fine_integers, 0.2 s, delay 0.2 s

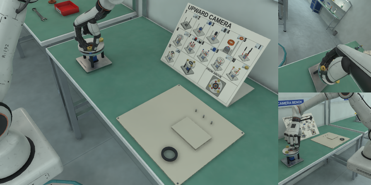R 558 308 122, -1 -2 -100, -48 88 -1, 18, tips 20 46 176, 34 85 178, 9 85 178, -14 57 93, -30 55 84. Camera 101 -565 720, 48 56 -68, 76 -65 0
55825,30837,12192,7782,-30311,216,1792,2040,4565,17641,3391,8478,17794,910,8496,17782,-1392,5725,9343,-3007,5536,8441

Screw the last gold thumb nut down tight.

55728,30754,12405,-4196,-31197,37,95,2306,6061,17341,3291,7778,17594,809,7896,17482,-1385,5716,8630,-2906,5644,7769
